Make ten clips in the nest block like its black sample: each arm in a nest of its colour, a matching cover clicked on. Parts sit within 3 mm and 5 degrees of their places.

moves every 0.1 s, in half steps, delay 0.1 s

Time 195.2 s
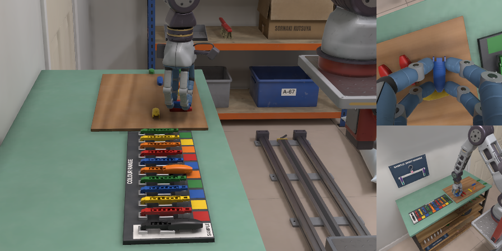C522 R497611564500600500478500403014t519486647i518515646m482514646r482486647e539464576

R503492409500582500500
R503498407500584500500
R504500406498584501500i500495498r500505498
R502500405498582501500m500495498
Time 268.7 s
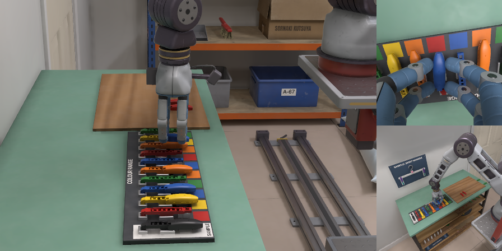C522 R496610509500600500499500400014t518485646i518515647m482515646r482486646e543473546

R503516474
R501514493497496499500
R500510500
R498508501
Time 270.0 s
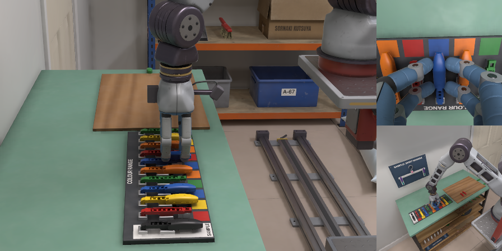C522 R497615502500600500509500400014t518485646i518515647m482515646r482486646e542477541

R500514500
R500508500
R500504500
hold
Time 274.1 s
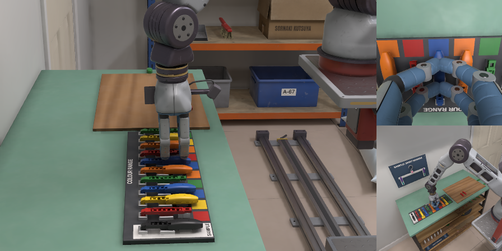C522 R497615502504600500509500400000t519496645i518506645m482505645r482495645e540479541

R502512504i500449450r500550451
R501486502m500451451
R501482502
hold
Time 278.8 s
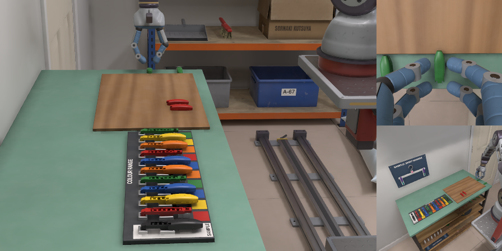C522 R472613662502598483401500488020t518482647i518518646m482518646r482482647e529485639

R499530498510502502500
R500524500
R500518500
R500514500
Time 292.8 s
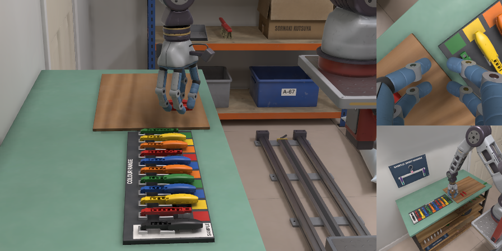C522 R498608555505600496446500416019t519482647i518518647m482518647r482481647e540464570

R497500620501528497500
R497500620500528500500
R498500617500528500500
R498500617499530498500
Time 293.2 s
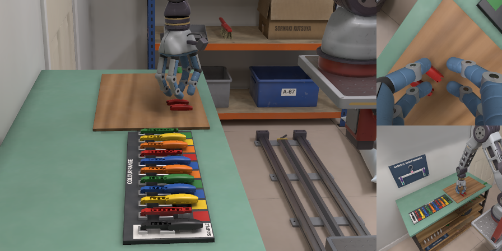C522 R497608579505600495431499428019t519482647i518518647m482518647r482481647e539462585

R497500618499530498500
R497500620499528498500
R499500619499528498500
R499500619499528498500
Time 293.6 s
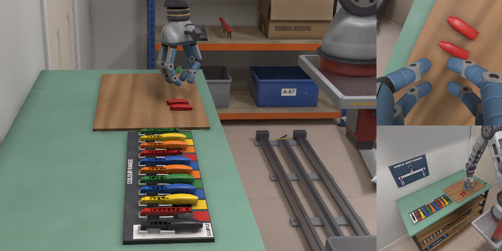C522 R497608603505600492417499444019t519482647i518518647m482518647r482481647e539462600

R498502617501530497500
R497502618502530499500
R497500620500528500500
R499498619498528501500
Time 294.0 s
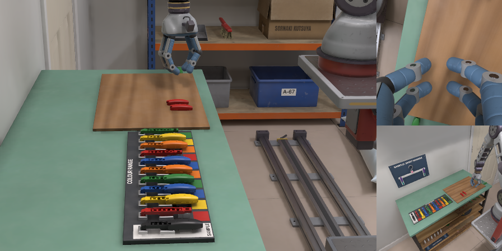C522 R496608627504599491407500462019t519482647i518518647m482518647r482481647e539464615

R499502619499528498500
R497506615499530498500
R498512608500530500500
R498518595500528500500
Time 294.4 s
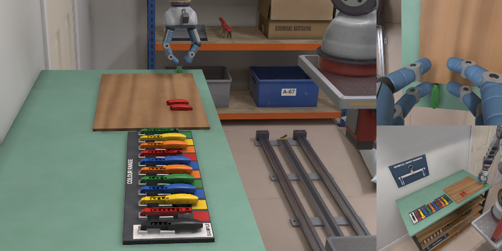C522 R496609651502599488402500482019t519482647i518518647m482518647r482481647e541468629

R499522570500522500500
R499522547500516500500
R500514522500510500500
hold
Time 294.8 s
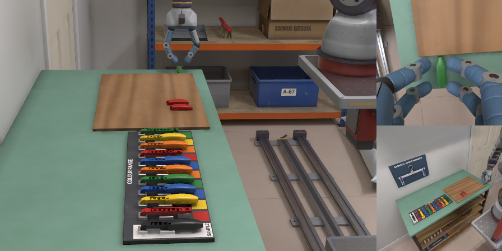C522 R495613664501599487400500496019t519482647i518518647m482518647r482481647e540474639

R500500500
hold
R500502500503498501500
R496516504513492500500
R493530508525488501500
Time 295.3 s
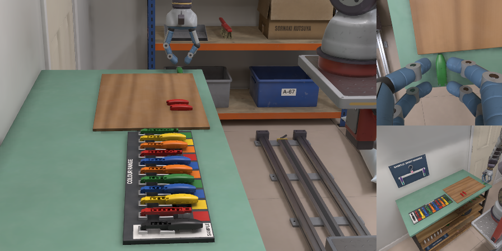C522 R495614665500599488400500497019t519482647i518518647m482518647r482481647e540474640

R492534506521490501500
R497526504
R499520503
R500516500
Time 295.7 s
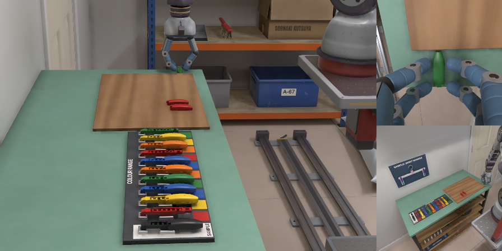C522 R494619667500600500400500491019t519482647i518518647m482518647r482481647e537477638

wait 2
Ri500501500m500501500r500501500
hold
Rt500502500i500499500m500499500r500502500
R500504500t500505500i500496500m500496500r500505500
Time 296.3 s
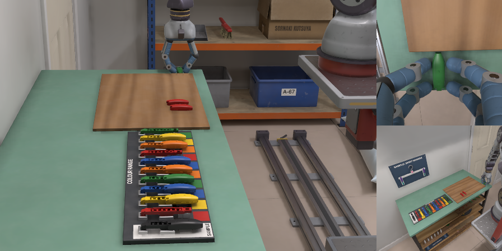C522 R494621667500600500400500491019t519482647i518517646m482518646r482482647e536478639

Rt500505500
Rt500501500i500500501m500496500r500505500
Rt500502499i500498499m500498499r500502499
Rt500505498i500493498m500494498r500506498
hold
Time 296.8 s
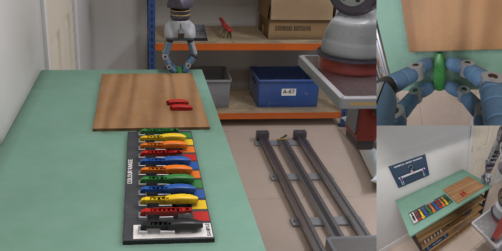C522 R494621667500600500400500491015t519485647i518517647m482515646r482485647e536478639

R502496499i500494498
R502484499
R500470500i500494498
R500466500
R500476500
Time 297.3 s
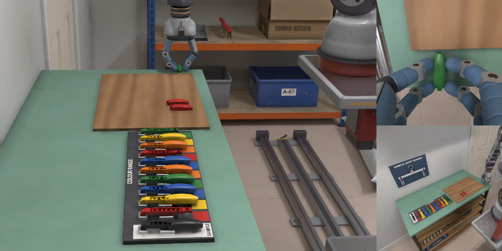C522 R494618667500600500400500491014t519486647i518516646m482515646r482485647e537476638

hold
hold
hold
R500482487500492500500
R499466471500484500500
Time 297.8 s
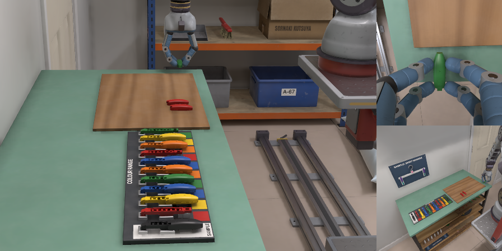C522 R494615667500600500400500491014t519486647i518516646m482515646r482485647e539474637

R498462438500472500500
R497476410500464500500
R499486386500460500500
R500494384500458500500
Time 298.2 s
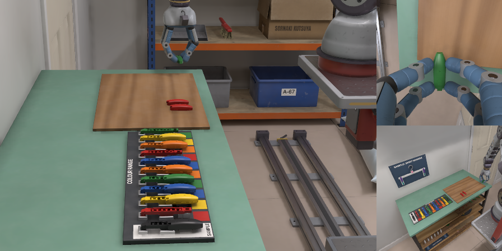C522 R494609655500600500404500473014t519486647i518516646m482515646r482485647e541468629

R499498382500458500500
R498500380498460501500
R498500380498460501500
R499500382499458498500
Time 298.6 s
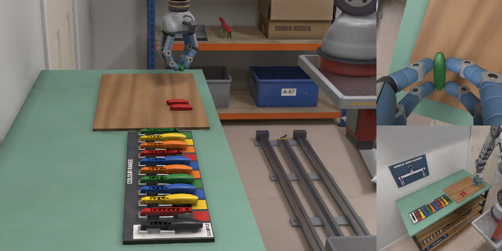C522 R494608631500600500415500447014t519486647i518516646m482515646r482485647e540464615

R499500382499458498500
R498502380498460501500
R500500379498460501500
R498500380500460500500
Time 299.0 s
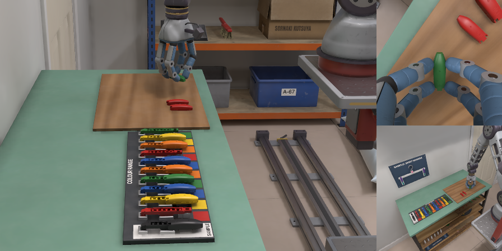C522 R494608607500600500434500425014t519486647i518516646m482515646r482485647e539462601

R499500382500460500500
R498500380497460499500
R498500380497460499500
R496500381498458501500
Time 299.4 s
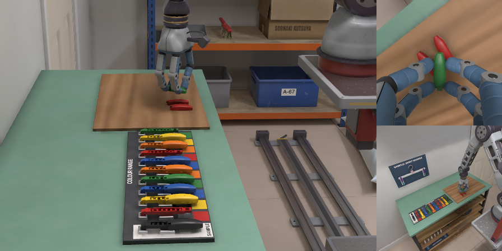C522 R494608582500600501458501409014t519486647i518516646m482515646r482485647e539462587

R499500382498458501500
R500502384500460500500
R500508388499460498500
R498512398497460499500
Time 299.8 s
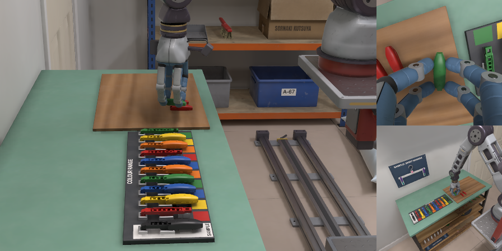C522 R494608558500600501486501401014t519486647i518516646m482515646r482485647e539464573

R498514420498468501500
R499516445498476501500
R499516471
R499516489
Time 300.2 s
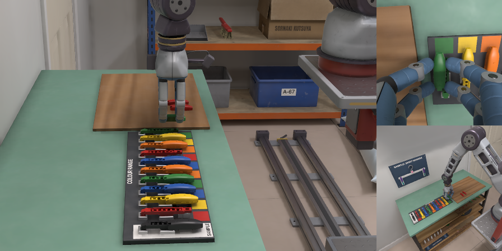C522 R493611541500600500509500400014t519486647i518516646m482515646r482485647e539468563

R499510498500500500500
R500508500
hold
hold
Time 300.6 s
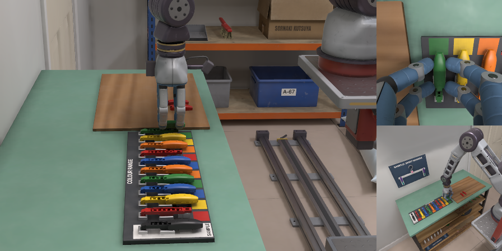C522 R493614540500600500511500401014t519486647i518516646m482515646r482485647e537470561

hold
R501502502
hold
hold
R500502500
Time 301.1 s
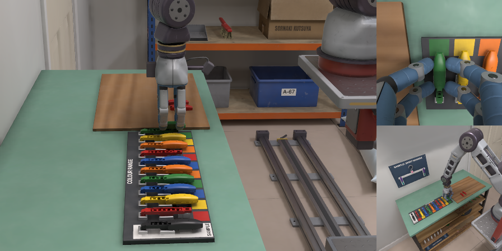C522 R494614540500600500511500401014t519486647i518516646m482515646r482485647e537470561

hold
hold
hold
R500506500
R500510500
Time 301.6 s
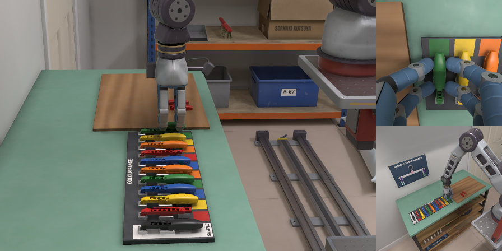C522 R494614540500600500511500401014t519486647i518516646m482515646r482485647e537470561

R500514500
R500514500
R500512500
hold
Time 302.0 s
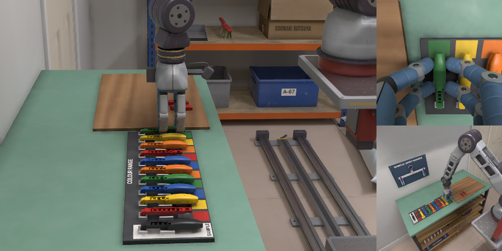C522 R494617540500600500511500401014t519486647i518516646m482515646r482485646e535471560

R500502500
hold
Rt500503499i500496498m500496498r500504498
Rt500501500i500498500m500499500r500501500
Rt500499500i500501500m500501500r500499500
hold
Rt500499500i500501500m500501500r500499500
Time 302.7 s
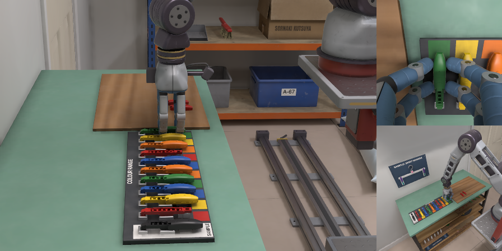C522 R494617540500600500511500401016t519485647i518517647m482516646r482484647e535472560

Rt500499500i500501500m500501500r500499500
Rt500498500i500503500m500502500r500498500
hold
Ri500503500
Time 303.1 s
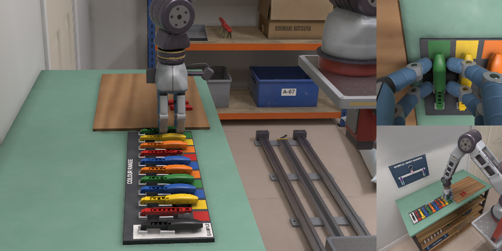C522 R494617540500600500511500401019t519483647i518518646m482517646r482483647e535472560

Ri500503500
hold
hold
Ri500502501
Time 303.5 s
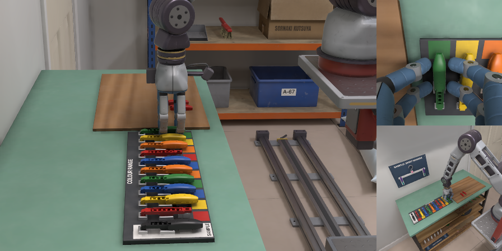C522 R494617540500600500511500401021t519482647i518520646m482518646r482482647e535472560

hold
R500498500
R500496500i500501501
R500488500501500497500
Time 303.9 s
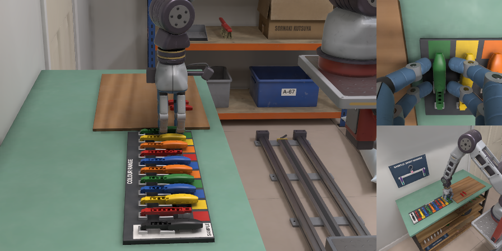C522 R494617540500600500511500401022t519482647i518520647m482518646r482482647e535472560

R497476499501500493500i500499500
R497472499t500499500
Ri500498500
R500496500
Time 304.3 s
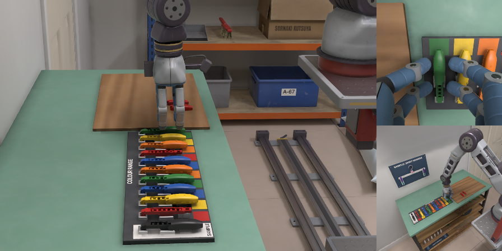C522 R493613540503600500511500401022t519482647i518520647m482518646r482482647e536470562

hold
hold
Rt500504500i500496500m500497500r500504500
Rt500506500i500494500m500495500r500505500
Ri500494500r500505500
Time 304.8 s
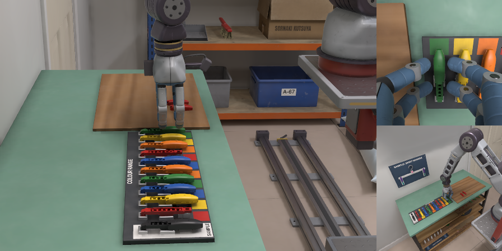C522 R493613540503600500511500401020t519482647i518518647m482517646r482483647e537470562

Rt500506500i500494500m500495500r500505500
R500500500499500498500t500505500i500494500m500495500r500505500
Rt500506500i500494500m500495500r500505500
Rt500506500i500494500m500495500r500505500
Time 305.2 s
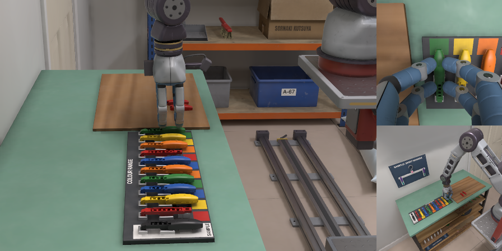C522 R493613540504600500511500401005t519490647i518511647m482511647r482489647e537470562

Ri500495499m500495500r500505500
R500504500t500505498i500492497m500494498r500506498
R500510500t500510495i500484493m500487494r500514494
R501524502t500505498i500492497m500495498r500506498
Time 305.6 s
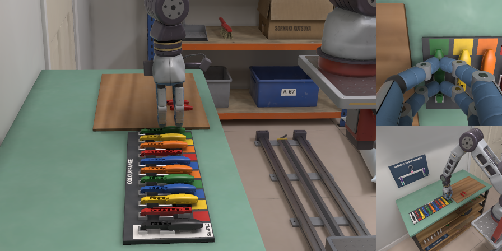C522 R493613540504600500511499401000t519494647i518507648m482507647r482494647e536470562

R503540501i500492497m500495498r500505498
R503548501t500507497i500489496m500491496r500508496
R504546503
Ri500490497
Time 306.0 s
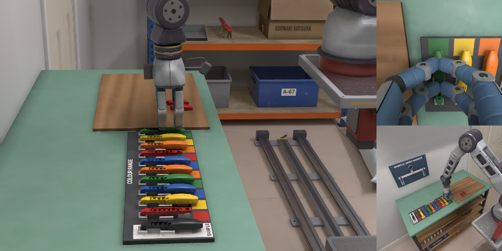C522 R493615540503600499511499401000t519494647i518505646m482506646r482495645e535471561

hold
R505526502
R504498503
R504484503
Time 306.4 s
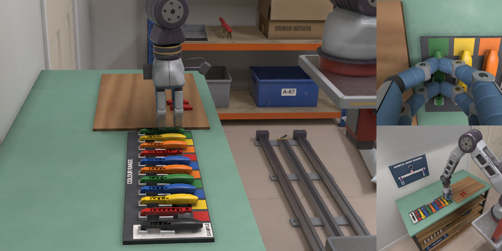C522 R493615540504600500511499401000t519494647i518505646m482506645r482495645e535471561

R503484501t500508497i500489496r500509497
Rt500509496i500487495m500490496r500511496
Rt500510496i500486494m500489495r500512495
Rt500511495i500485493m500487494r500513494
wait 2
